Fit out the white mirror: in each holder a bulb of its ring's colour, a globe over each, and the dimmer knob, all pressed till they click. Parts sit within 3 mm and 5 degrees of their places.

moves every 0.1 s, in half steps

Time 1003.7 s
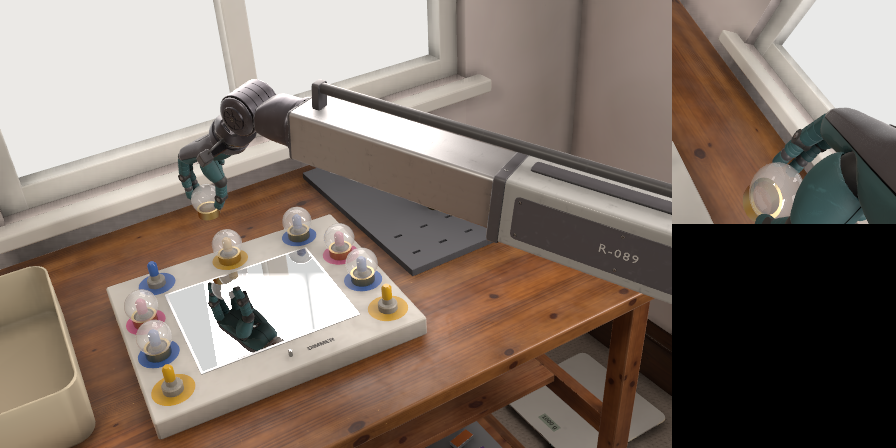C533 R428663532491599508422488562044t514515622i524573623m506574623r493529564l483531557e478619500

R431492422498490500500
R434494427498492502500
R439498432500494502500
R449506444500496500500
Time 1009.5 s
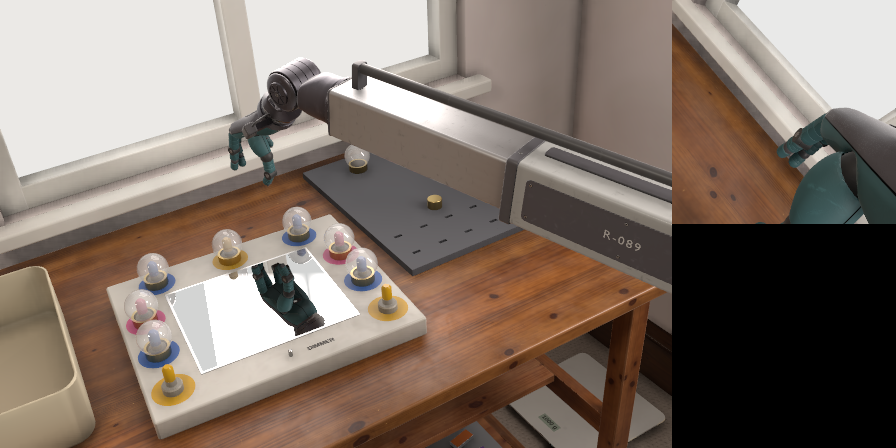C533 R452663555492599507432489573065t515508622i524587623m506587623r492531578l482532570e494618515

R573506578502512500500
R573506578502512500500
R573506578500514500500
R574506576500514500500
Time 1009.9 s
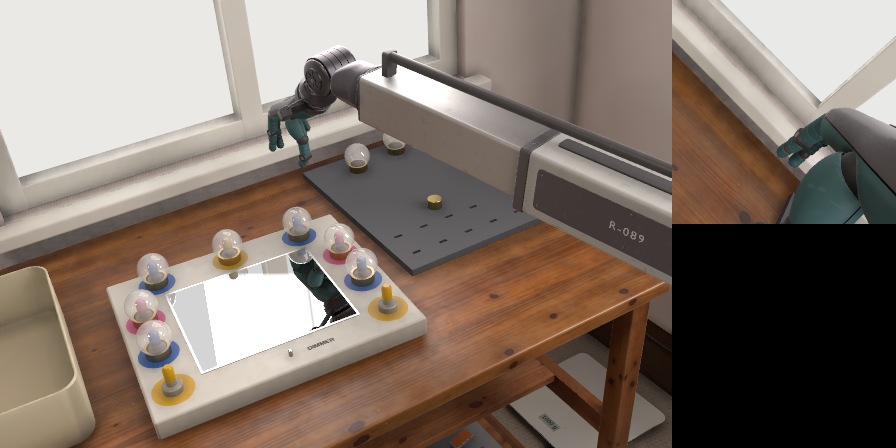C533 R468664571492599508439489579065t515508622i524587623m506587623r492531578l482532570e506620527

R574506576502512498500
R574506576502510498500
R573506578502510500500
R572508576500508500500
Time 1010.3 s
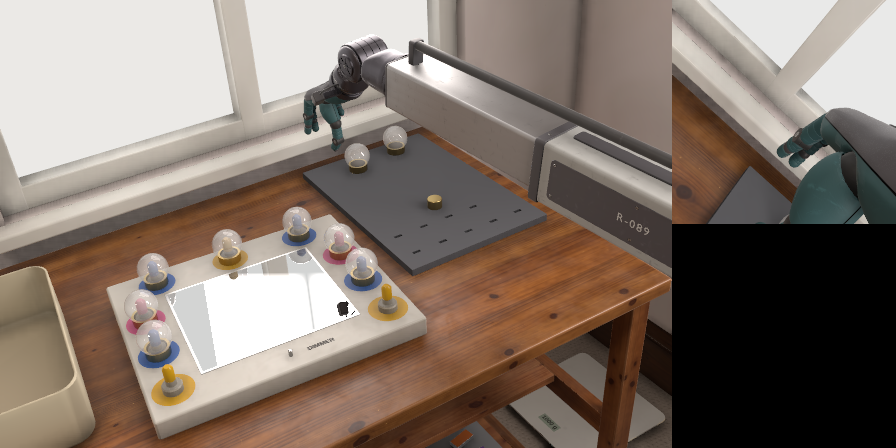C533 R483665588493599510445488583065t515508622i524587623m506587623r492531578l482532570e518621540

R566512571500506500500
R560516564502506500500
R548522549
R534524537
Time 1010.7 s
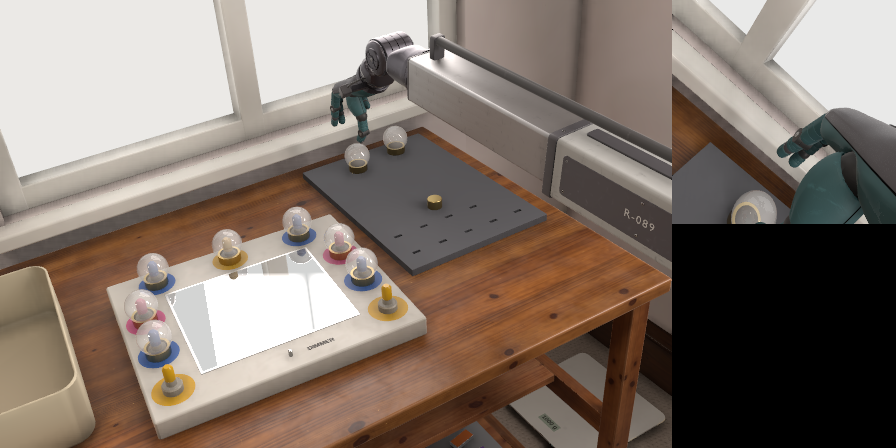C533 R495669600493599510448487584065t515508622i524587623m506587623r492531578l482532570e528624551

R518522522500502498500
R506520509
hold
hold
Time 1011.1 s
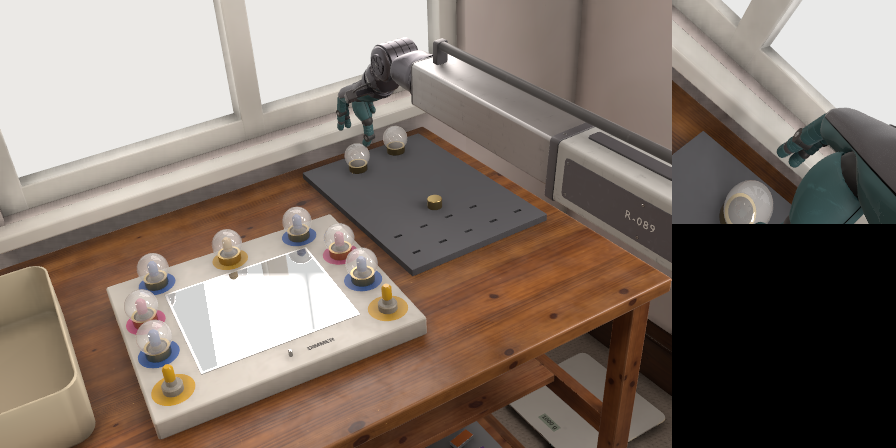C533 R497673602494599510449488585065t515508622i524587623m506587623r492531578l482532570e530627553

R500500500
R500500500
hold
hold
R498500498
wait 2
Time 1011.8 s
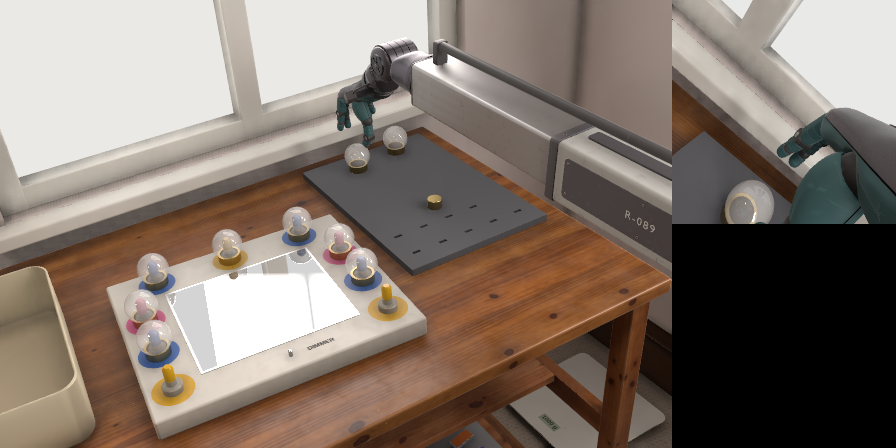C533 R497673602494599510449488585065t515508622i524587623m506587623r492531578l482532570e530627553

hold
R498512500
R498526500
R500538500
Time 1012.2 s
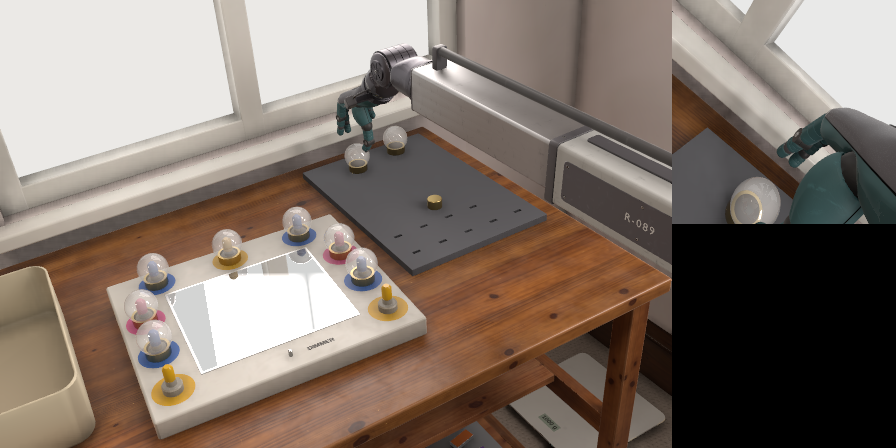C533 R497675602494599511449488585065t515508622i524587623m506587623r492531578l482532570e530630553

R500542500
R500538500
R498528502i500502500m500498500
R500518500t500503501i500498500m500495500
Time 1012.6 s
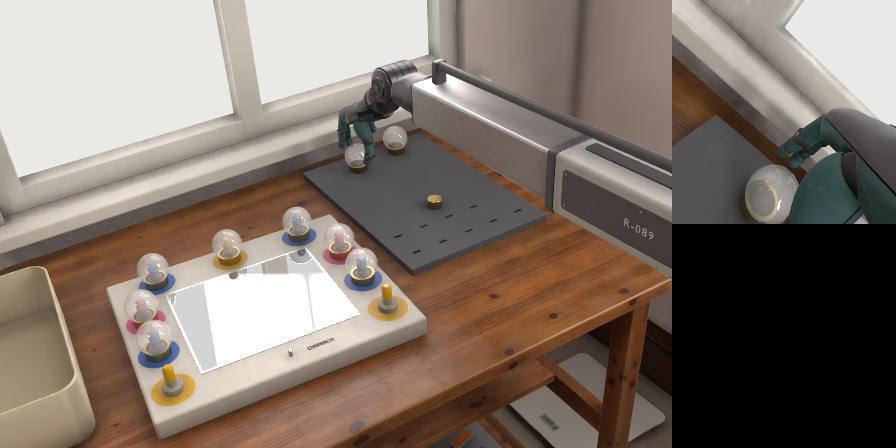C533 R496684602494599510448488585064t515508622i524588623m506586623r492531578l482532570e530636553

R500510500m500495500
R500504500t500503500i500496500m500495500
Rt500503500i500497500m500495500
Rt500503500i500496500m500495500
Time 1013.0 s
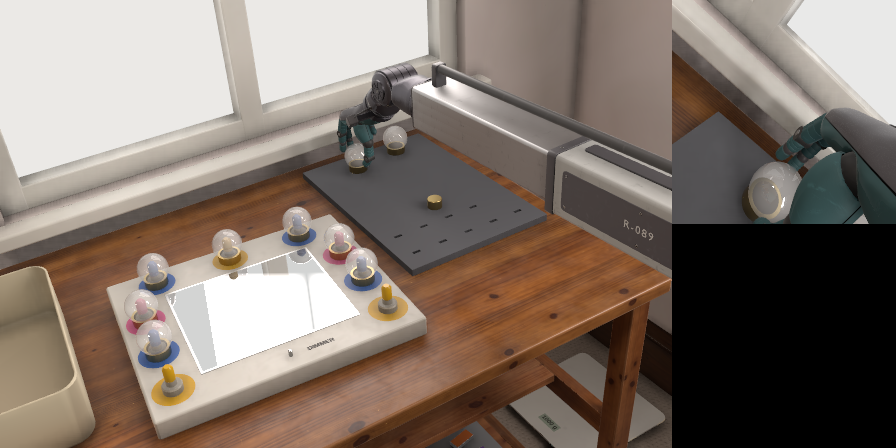C533 R497685602494599510449488585056t515511622i524584623m506580623r492531578l482532570e530638553

Rt500503500i500497500m500494500
Rt500503500i500497500m500494500
Rt500503500i500497500m500497500
Rt500499500i500497500m500500499
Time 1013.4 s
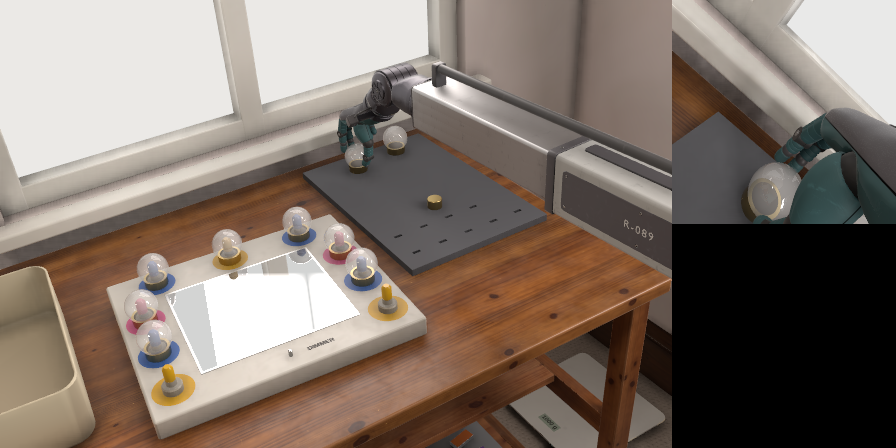C533 R497685602494599510449488585050t515513622i524580623m506576624r492531578l482532570e530638553

Ri500497500
Ri500496500
Ri500495500
Ri500494500
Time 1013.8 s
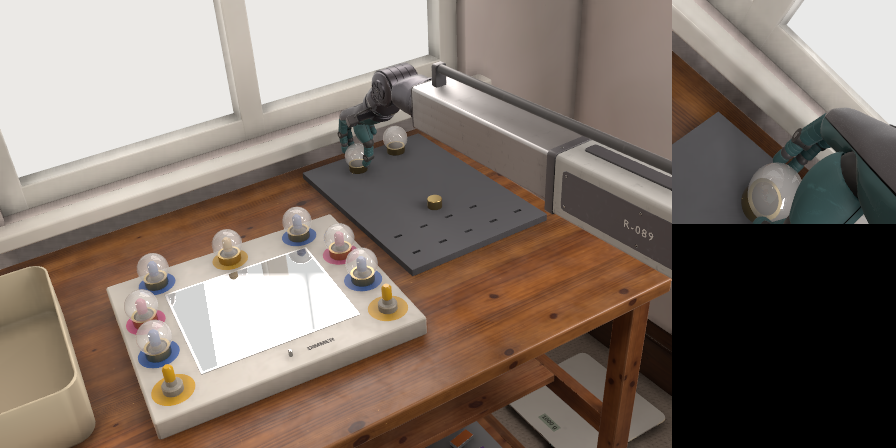C533 R497685602494599510449488585049t515512622i524575623m506576623r492531578l482532570e530638553

Ri500493500
Rt500507499i499497500m500498500
Rt501516497i499494499m500494499r500499496l501499497
R500498500t502524495i499490498m500491498
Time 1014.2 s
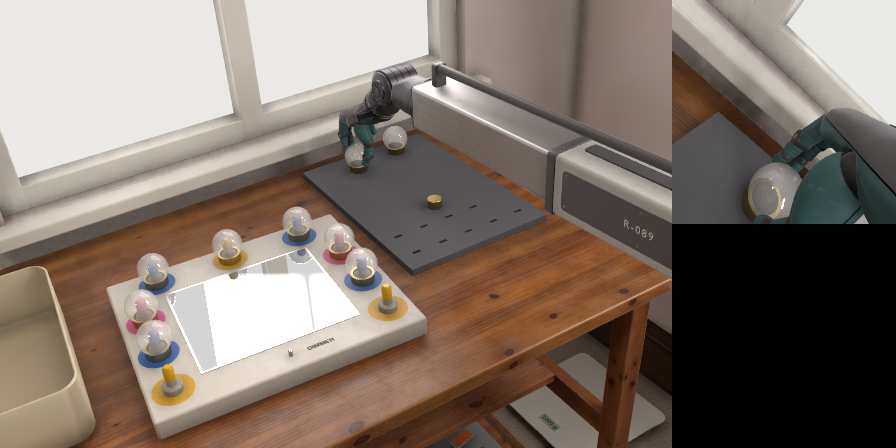C533 R497685602494599510449488585045t515515622i524574623m506575623r492531577l482532569e530638553

R500488500i499487497m500490497r500499496l502499496
R498474498t501523495i498485497m500488497r500499496l502500496
R495456493r500499496l502500496
R491438482500498500500i498486498r500499496l501499496
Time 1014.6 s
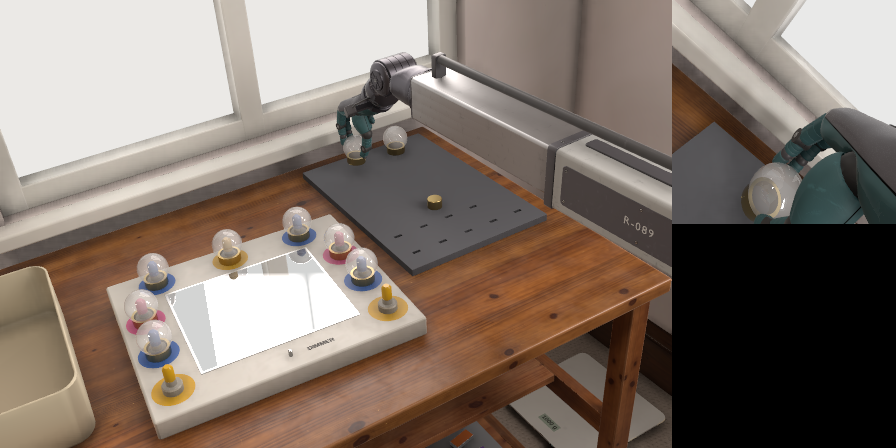C533 R496678601494599510448488585044t515515622i524573623m506574622r492529572l484531564e529633552

R483426460500496500500r500499496l501499496
R473428436500494500500r500499496l500499496
R462446418500492500500r500499496
R454470404500490500500t502524495r500499496l500500498
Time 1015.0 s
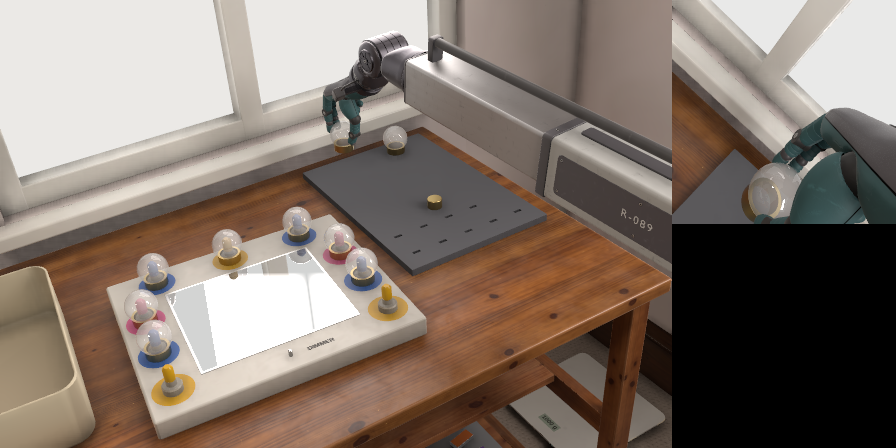C533 R491665589493599511445487583044t515515622i524573623m506574622r492528568l483530559e526621541

R453486400498488500500
R453494398498488500500
R453496398498488500500r500500497l500501499
R453496398500486502500
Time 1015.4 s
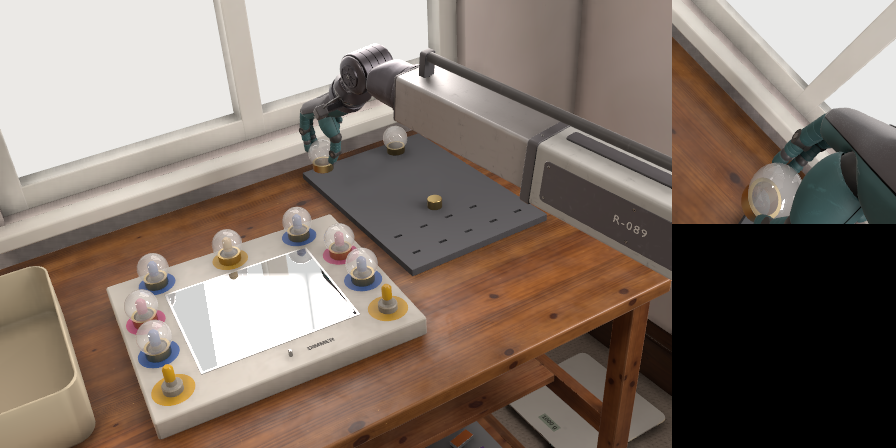C533 R481663567493599510438488578044t515514622i524573623m506574622r492528566l483530558e520619523

R453494400500486502500
R453494400498484500500
R453496398498484500500
R453498398498484500500r499501499
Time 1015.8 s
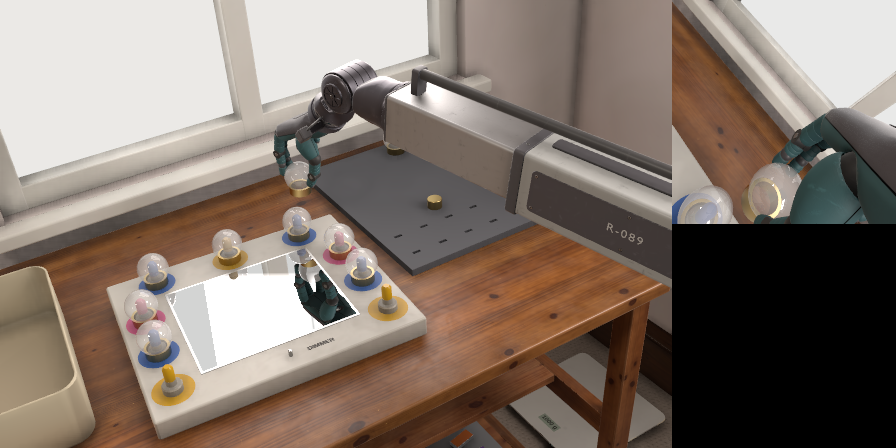C533 R469662542491599509429487569044t515514622i524573623m506574622r492528564l483531557e515618506

R453496398500484500500
R453496400500484500500
R453496400498484500500
R453496400498482500500
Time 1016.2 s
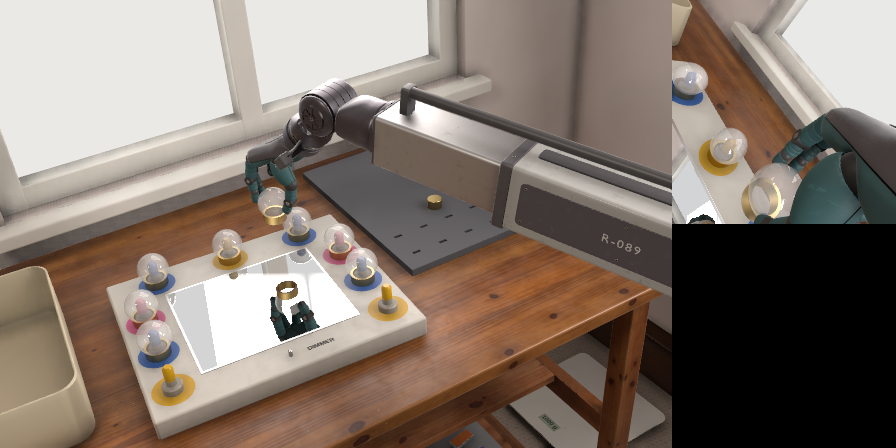C533 R459661520491599508421488561044t515514622i524573623m506574622r492528564l483531557e508618489

R453496398498482502500
R455496398498484502500
R455494400498486500500
R453494400500484500500
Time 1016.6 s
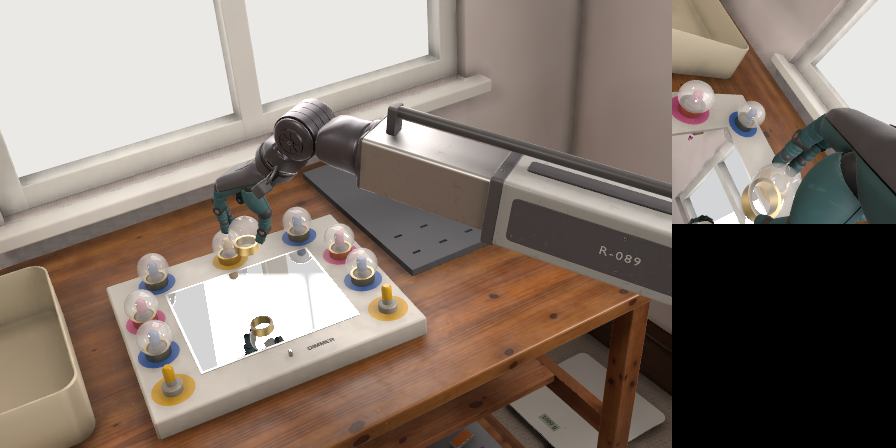C533 R449660498490599507415488551044t515514622i524573623m506574622r492528564l483531557e502617473

R453496400500484502500
R453496400498486502500
R453496402498488500500t503524494r500501498
R453494400498488500500
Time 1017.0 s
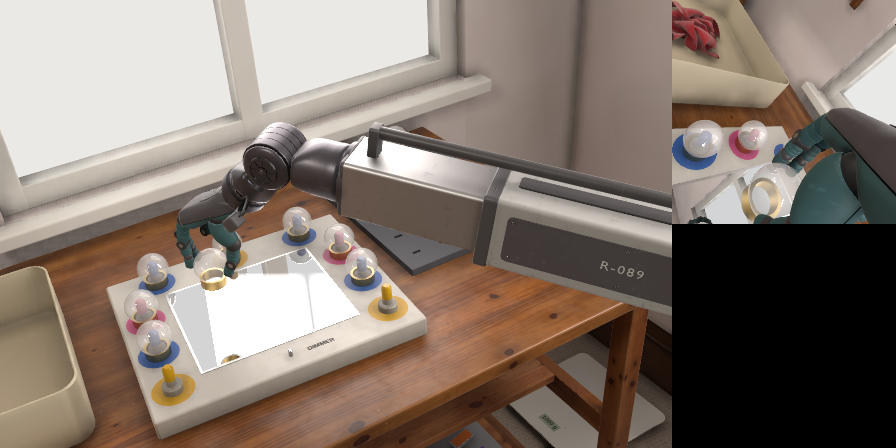C533 R439659476489599506410488542044t516514622i524573623m506574622r492529564l483531557e495616457

R455496400498488500500
R455498402500488500500
R456504407500490502500
R461510414498492502500
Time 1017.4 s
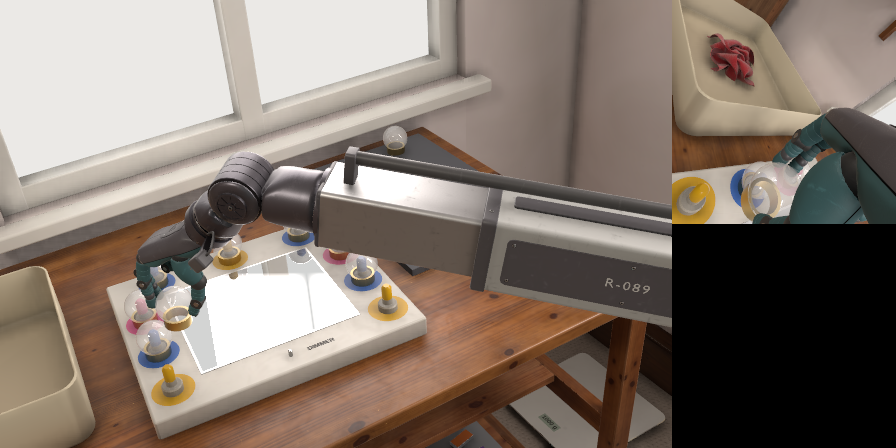C533 R429659455489599505407488535044t516515622i524573623m506574622r492529564l483531556e487616442

R469520433
R478526451498496500500
R489526474
R496522491
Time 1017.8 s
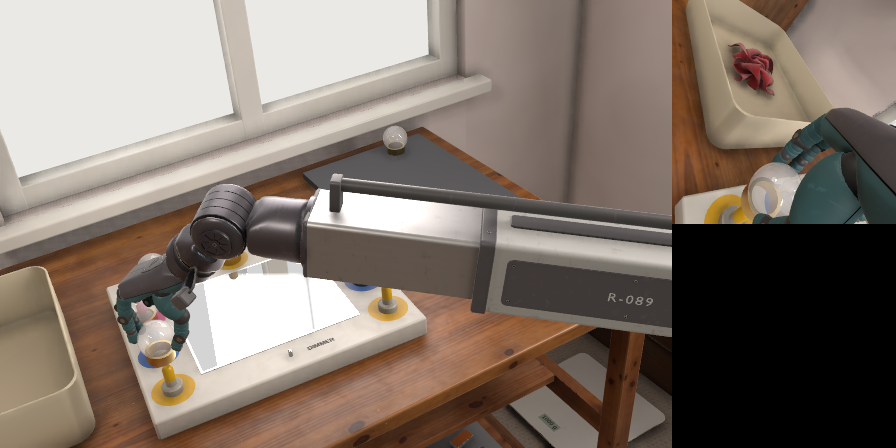C533 R425665445489599504406488533044t516515622i524573623m506574622r492529564l483531556e483620433

R498512500
R500504502
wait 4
Rt501524494
R501498504
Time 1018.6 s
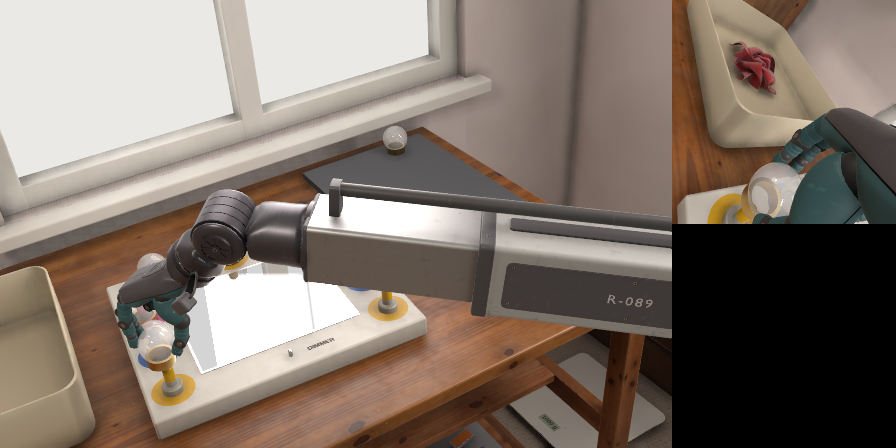C533 R425666445489599504406488533044t516515622i524573623m506574622r492529564l483531556e482622433

hold
hold
hold
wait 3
R502516502501500496500t502536488i498480495m499483494r499500500l501500502
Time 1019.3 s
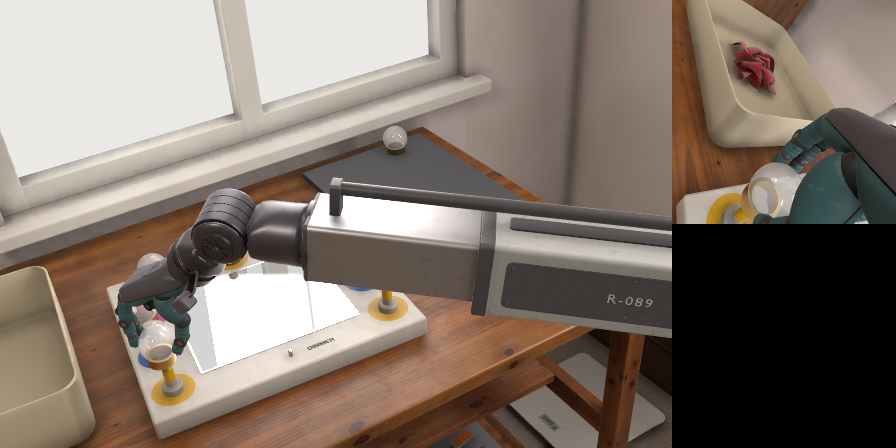C533 R425666446489599504406488533044t516515622i524573623m506574622r492529564l483531556e483622433

R504532503499500494500t504550477i497471492m499475490
R504540503499500494500t505551477r500500499l501500501
R502540502t506551476i496471491m500473489
R500536502
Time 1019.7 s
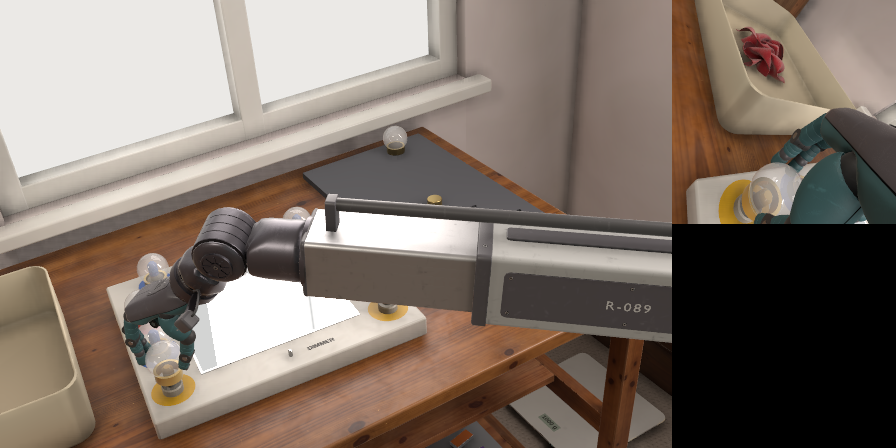C533 R425673446492600504406492533042t515516622i525572623m507574622r492529564l483531557e481627433

R500530502t506551475
R502522502
R502516502
R502516502
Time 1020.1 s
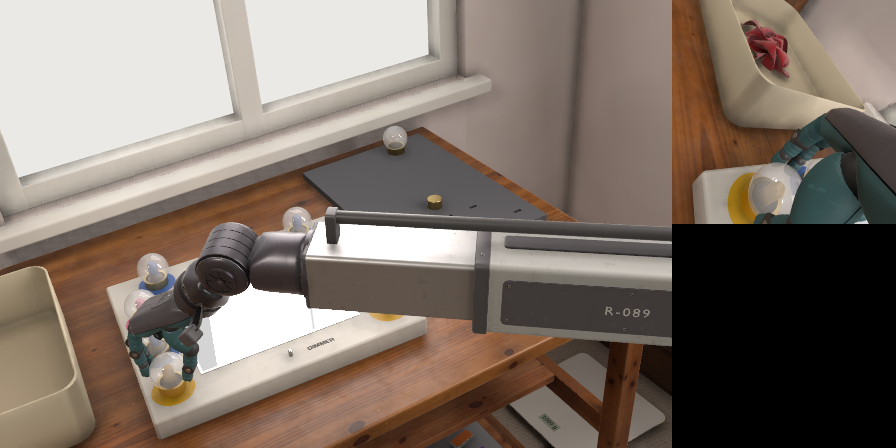C533 R426679446492600504406492533042t515516622i526572623m509574622r492529564l483531557e482631433

R502518500
R502520500
R502524502
R502526502
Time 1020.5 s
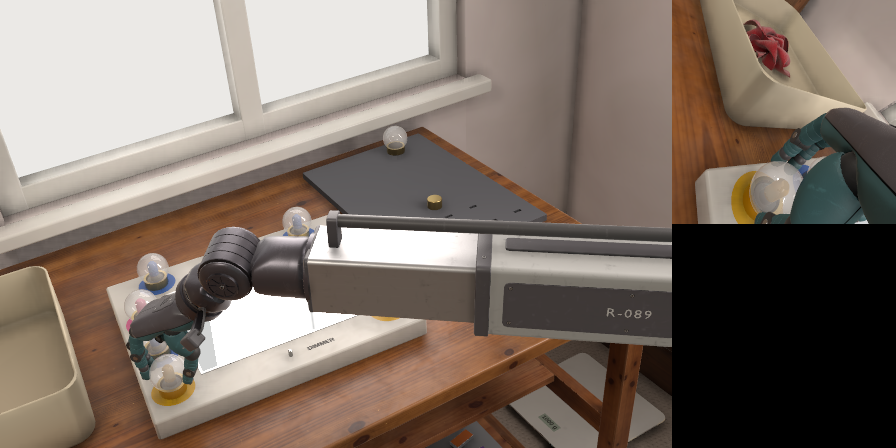C533 R426680445492600504406491533042t515517622i526573623m509574622r492529564l483531557e482633433

R502526502
R502528502
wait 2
R499514504t502528492i497484497m498486496r500500499
R499504504t500499500i500499500m500499500r500500499l500500499
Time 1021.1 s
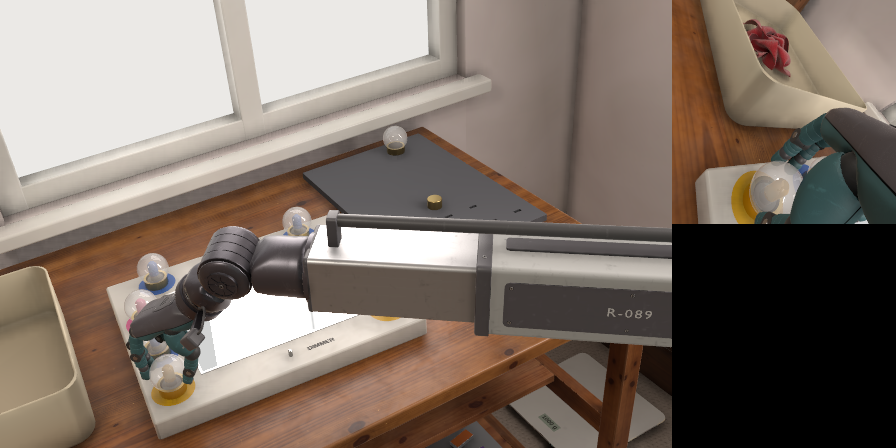C533 R426680446492600504406492533043t515516622i526573623m508575622r492529564l483531557e481633433

R499498504i500501500m500501500r499500500l499500500
R499494504m501501500r499500500l500500501
R500492502t500501499i500501500r500500501l501500501
R500490502t500501499i500501500m500501500r501500500l501500500
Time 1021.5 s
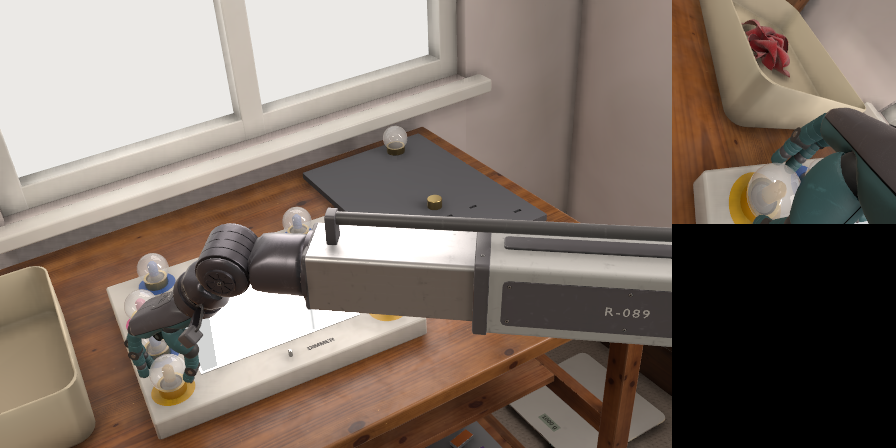C533 R426679446493600504406492533047t515513622i526575623m509577623r492529565l483531557e481632433

R502484502t500497499i500505500m500505500l501500501
R501474504t499495499i499507500m499508500r499501505l500501504
R506456513t499494500i498509500m499510500r499501506l500501506
R512442525500502500500i498508500m498509500l500501510
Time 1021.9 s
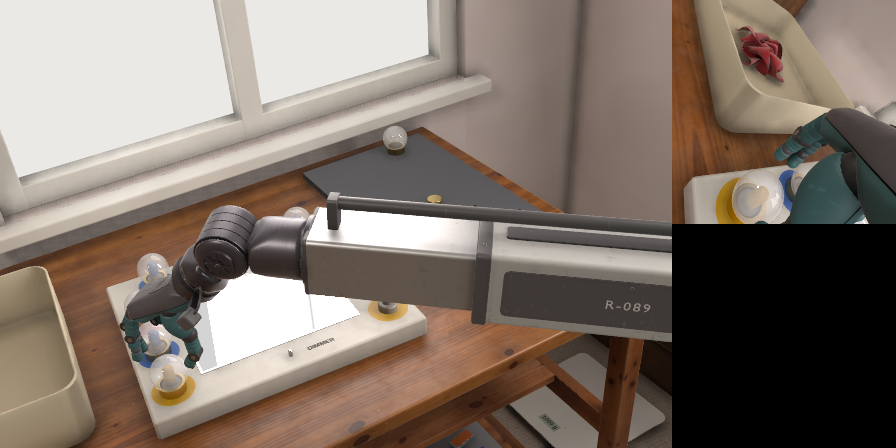C533 R426673447492600504406492533060t515509621i525582623m508584623r492530569l482531561e482627434

R526440549500504500500r500501503l500500506
R539448574500506500500t501500500m499502500r500501503l500501504
R549468590500508502500m500499500r500501503l500501502
R552486597500510500500t500501500m500498500r499501503l500501502
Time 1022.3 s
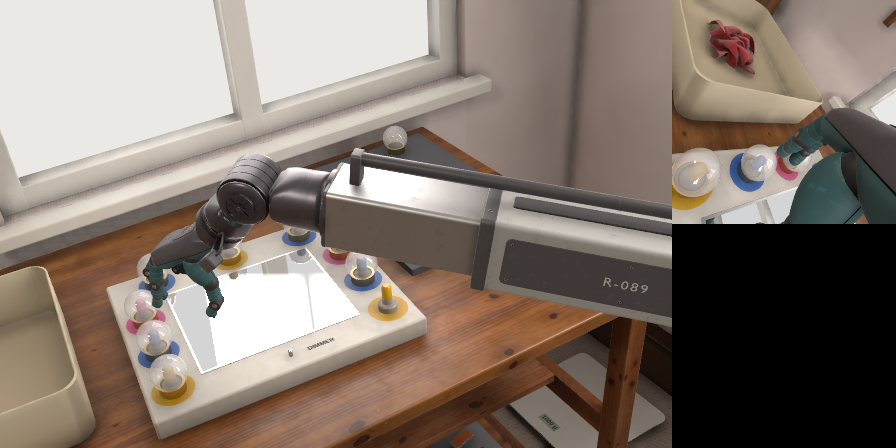C533 R435662463492600504408491538066t515507622i524588623m507589623r492531575l482532567e489618444

R551496599500510500500m500498500r499501503l500501502
R551502599500512500500
R553504599502512500500
R553504599502514500500l500500501
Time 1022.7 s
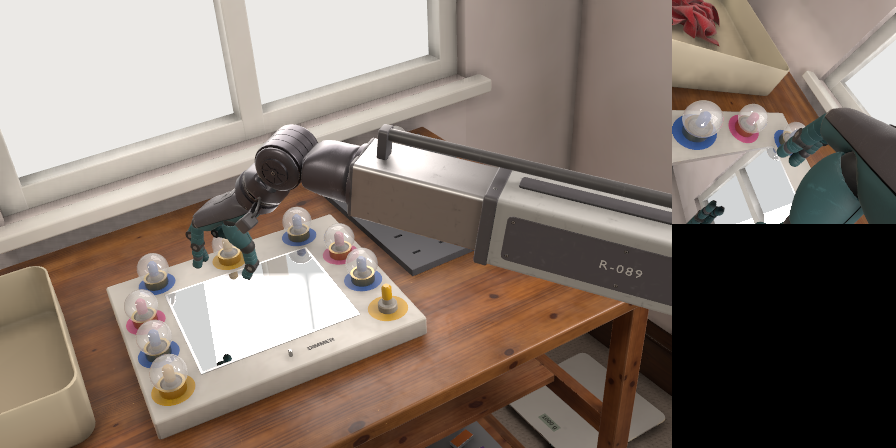C533 R446663484492600505411490545065t515508622i524588623m507588623r491532577l482533568e498618459

R553502599500514500500
R553502599500516500500
R553504601502516500500
R553504599502516500500l501500501
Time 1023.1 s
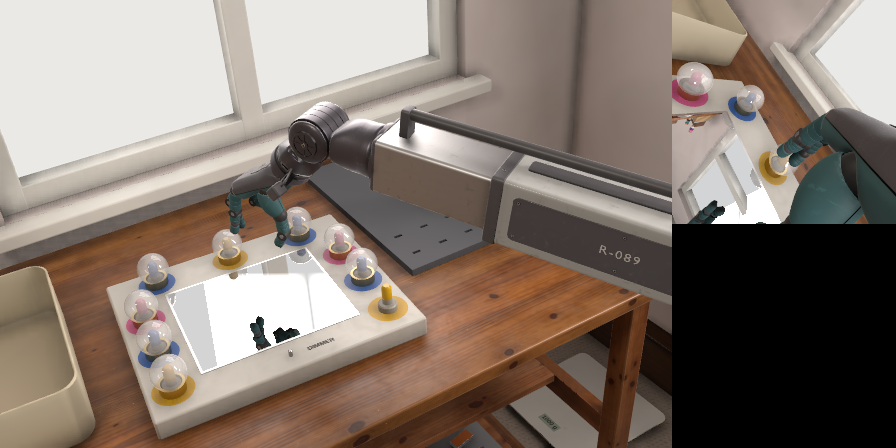C533 R457663505492599506417490555065t515508622i524588623m507588623r491532578l481533569e507619474

R553504599502516500500
R551502599502518500500r500499500
R551502599502518500500l500500501
R553504599500518500500
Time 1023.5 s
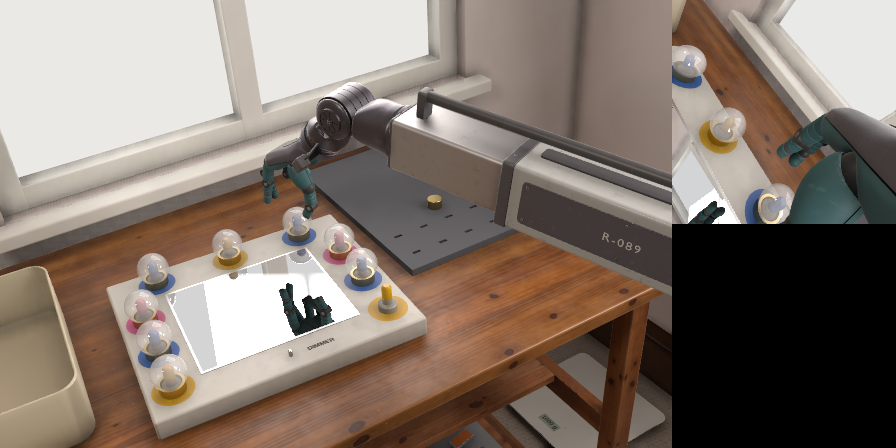C533 R469664526492599507425489565065t515508622i524588623m507588623r491531578l482532570e514620489

R553504599500516500500l500500501
R551504599502516500500
R552502597502518500500
R554502597502518500500
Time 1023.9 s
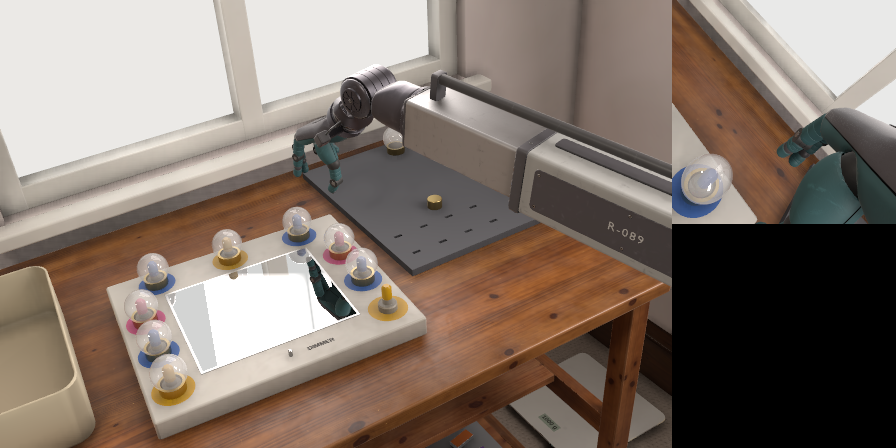C533 R480664547492599508434489574065t515508622i524588623m507588623r491531578l482532570e521620504

R553502599502516500500
R551504599502516500500
R551504599500516500500
R552502597500516500500
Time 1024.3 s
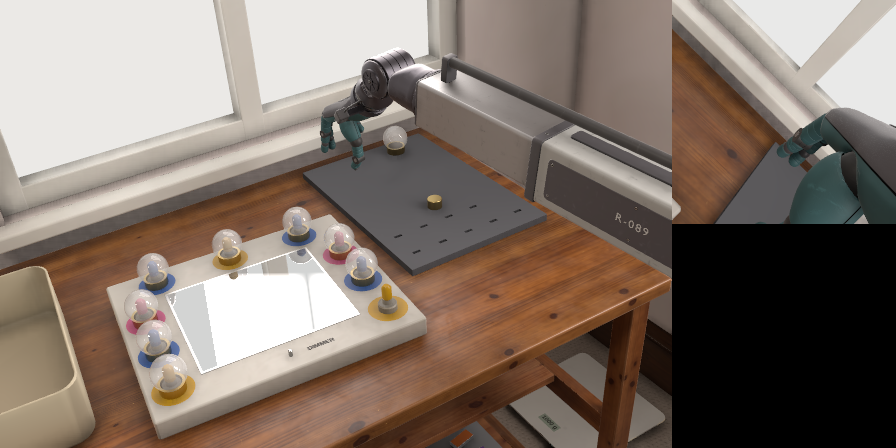C533 R491665568493599509443489581065t515508622i524588623m507588623r491531578l482532570e528621520

R552502597502514500500
R552502597502514498500
R551504599502514498500
R551504599502512500500
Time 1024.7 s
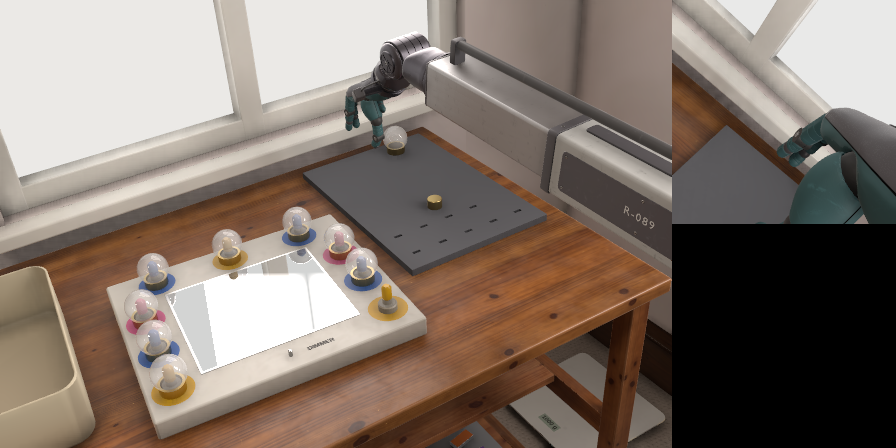C533 R503666589494599510451488586065t515508622i524588623m507588623r491531578l482532570e534621537

R552504597502510500500
R552506595500510500500
R549510590500508500500
R542512581502506500500
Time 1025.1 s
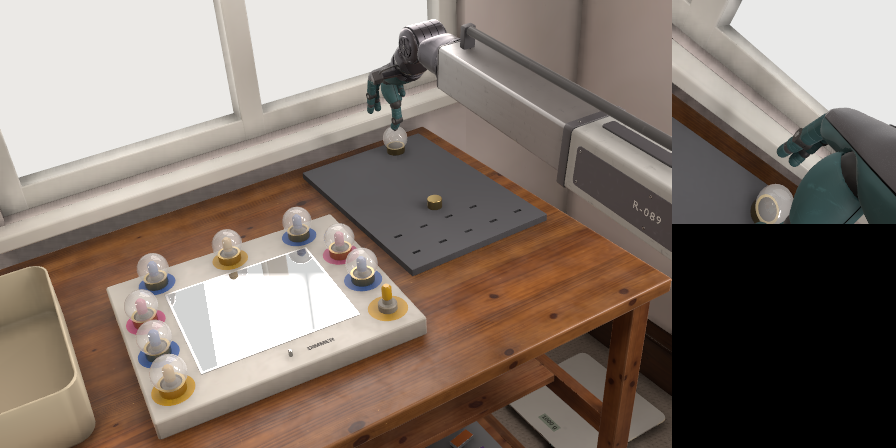C533 R513668608495599510456488589065t515508622i524588623m507588623r491531578l482532570e541622555

R533518563502504500500
R524522545502504500500
R514522525
R506520511
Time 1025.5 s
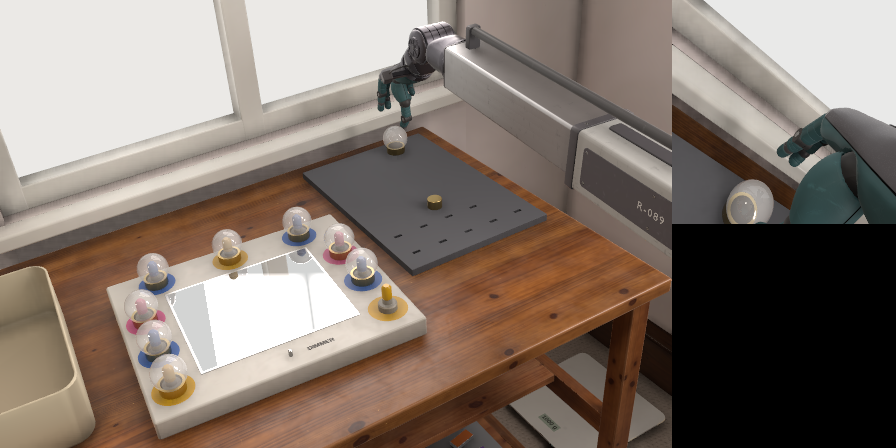C533 R518672617494599511458487590065t515508622i524588623m507588623r491531578l482532570e545626564

R501512504
hold
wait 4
R498500498
hold
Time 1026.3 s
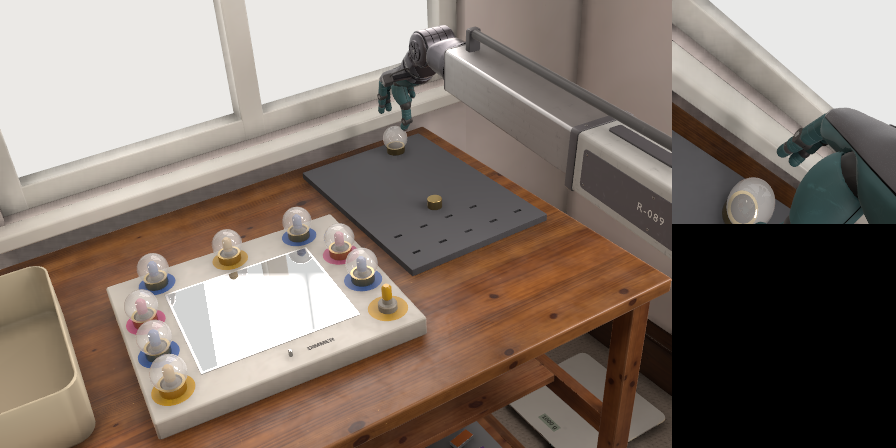C533 R518673617494599512458487590065t515508622i524588623m507588623r491531578l482532570e546628565

hold
hold
R497512504
R497526506
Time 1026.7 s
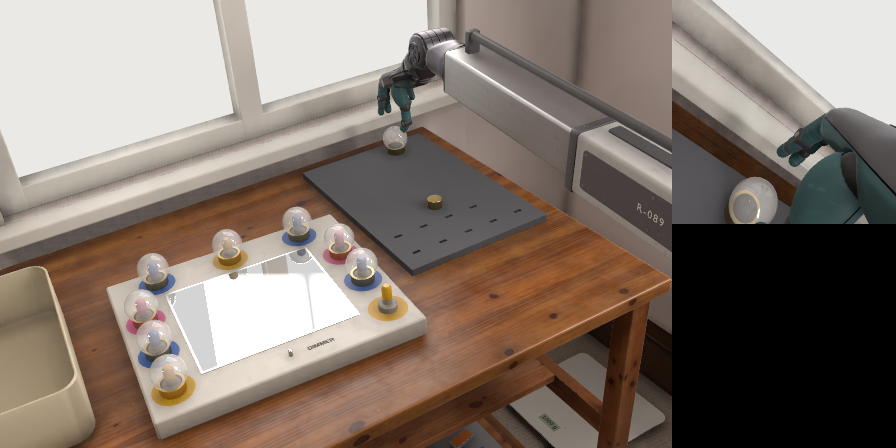C533 R518675617494599512458487590065t515508622i524588623m507588623r491531578l482532570e545628565

R497536506
R498542502
R498538500
R500528500t500501500i500501500m500498500
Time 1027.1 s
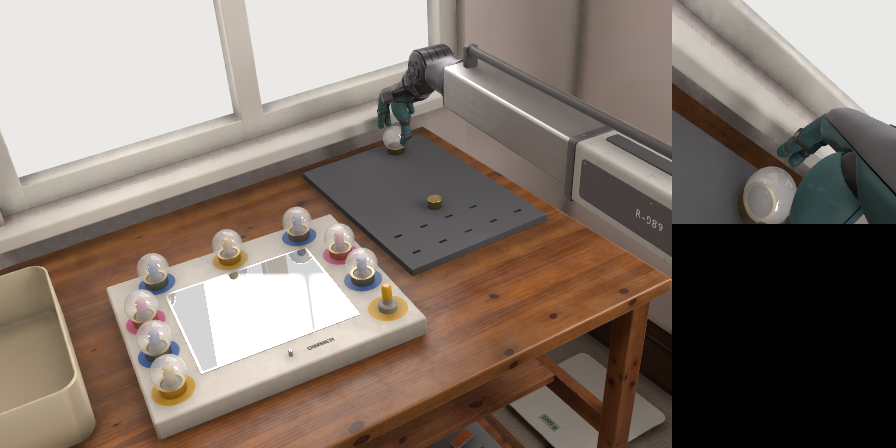C533 R517683618494599512458487590064t515508622i524588623m507587623r491531578l482532570e545635565

R500518500t500504500i500498500m500495500
R500510500t500504500
Rt500504500i500497500m500495500
Ri500497500m500495500
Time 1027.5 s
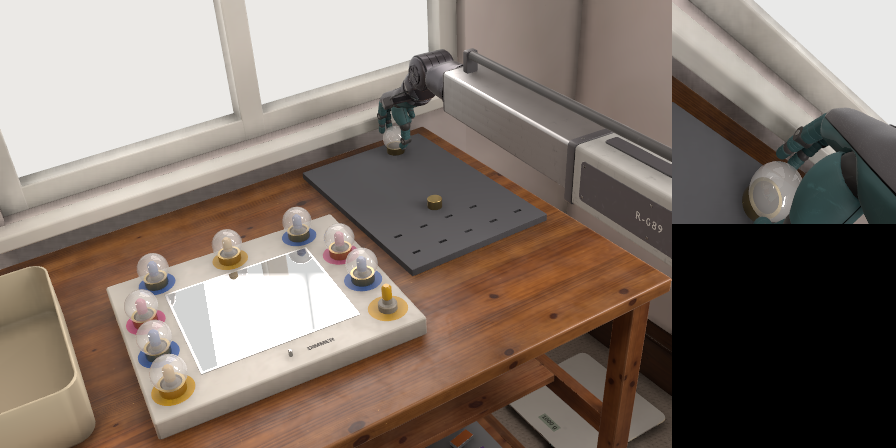C533 R517685618494599512458487590056t515512622i524585623m507582623r491531578l482532570e545638565

Rt500502500i500496500m500495500
Rt500502500m500495500
Rt500502500i500497500m500495500
Rt500503500i500497500m500498500
Rt500498500i500497500m500501500
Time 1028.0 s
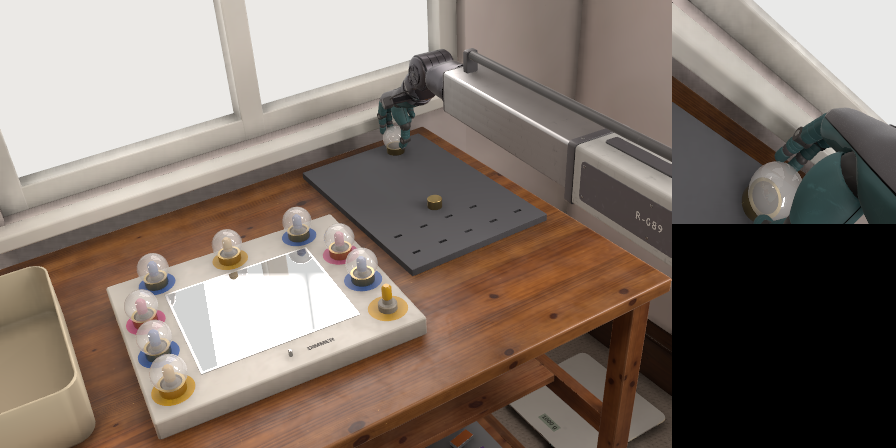C533 R517684618494599512458487590049t515514622i524580623m507577623r491531578l482532570e545638565

Ri500497500
Ri500496500
Ri500495500
Ri500494500
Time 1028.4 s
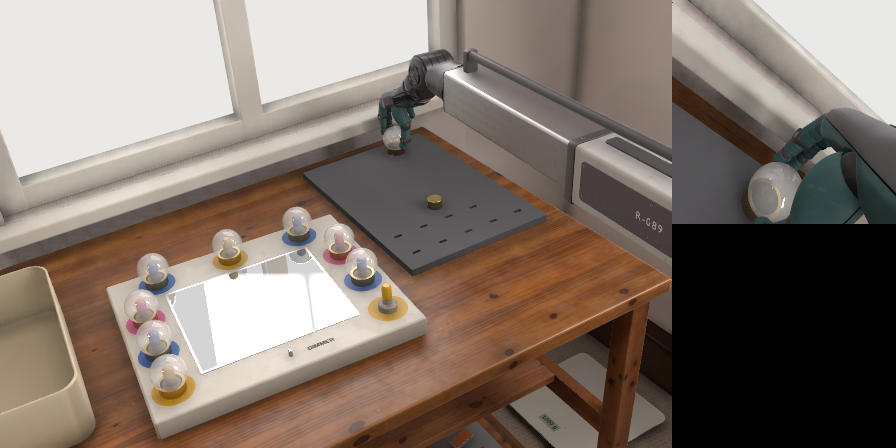C533 R517684618494599512458487590050t515512622i524575623m507578623r491531578l482532570e545638565

Ri500493500
Rt500504500i500497500m500498500
Rt501513499i499494499m500494499r501499497l501500498
R500498500t501521496i498490498m499490497r501499496l502499496
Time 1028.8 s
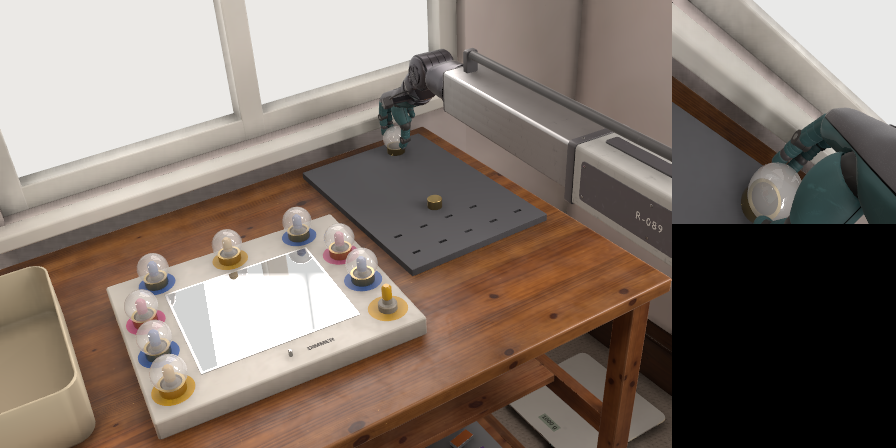C533 R517684618494599512458487590046t515514622i524573623m507575623r491531577l482532569e545638565

R500490500t502522495i498487497m499491497r500499496
R498476498t502523495i498485498m500489498r500499496l501499496
R499456486498498500500i499484497r500499496l501499496
R497442469498494500500m500490498r500499496l501500496
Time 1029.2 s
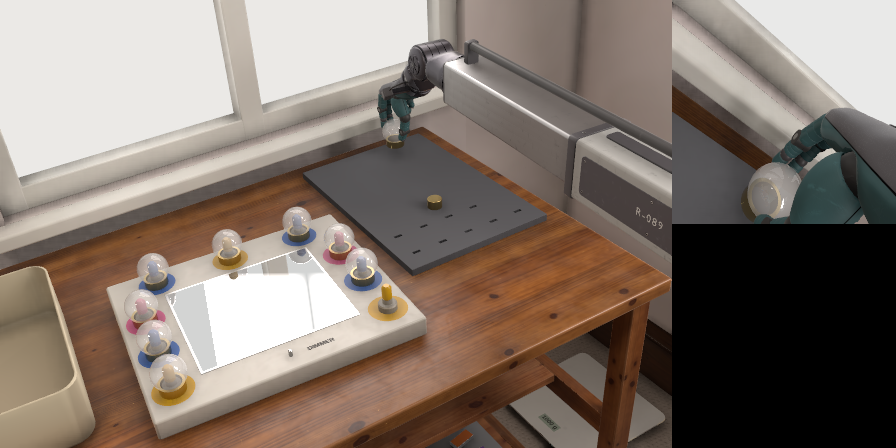C533 R517678616495599511457488590044t515514622i524573623m506574623r492529572l483531563e545633564

R494438442500488500500r500499496l501500496
R491446415500480500500i498486497r500499496l501500496
R488462398500474500500r500499496
R487480390500468500500r500499496l500500498
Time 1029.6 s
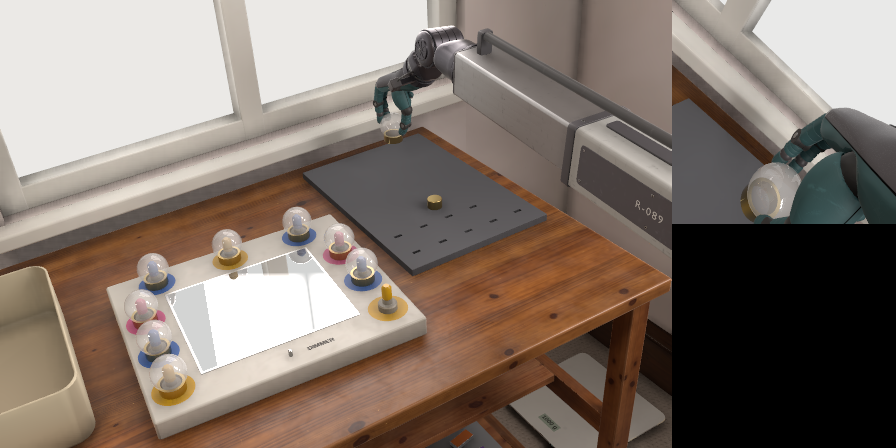C533 R515668597493599511444487582044t515514622i524573623m506574623r492528568l484531558e548624551

R488488388500464500500
R489492390498462500500r500500497l500500499
R488494396498462500500
R490494401498462500500
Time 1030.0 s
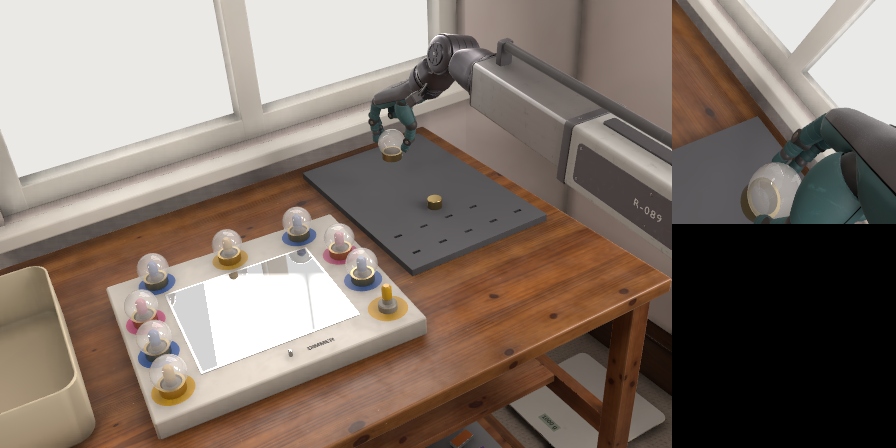C533 R513666574491599509424487564044t515514622i524573623m506574623r492528566l483531557e552622534

R489494403498460500500
R489494406498460500500r500501498
R490494409498460502500
R490494411498460502500
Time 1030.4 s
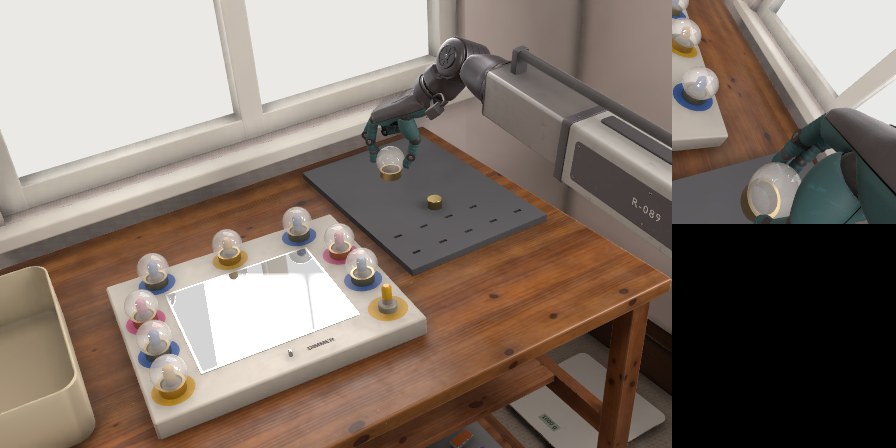C533 R511664557489599506411487543044t515514622i524573623m506574623r492528565l483531557e555621523

R490496411498462500500
R490496411498462500500
R490494411498460500500
R490494409498460500500
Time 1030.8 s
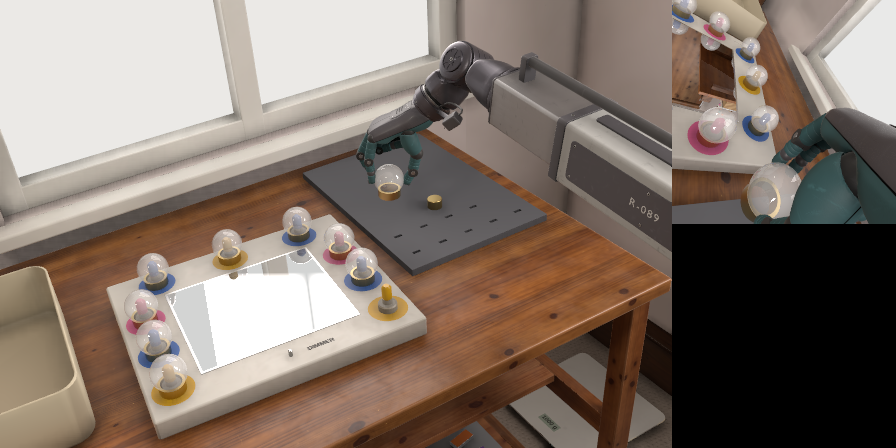C533 R509663535488599502402488513044t515514622i524573623m506574623r492529565l483531557e555620513

R490496407498460500500
R489494404498460500500
R488492400498462500500
R488494396498462500500
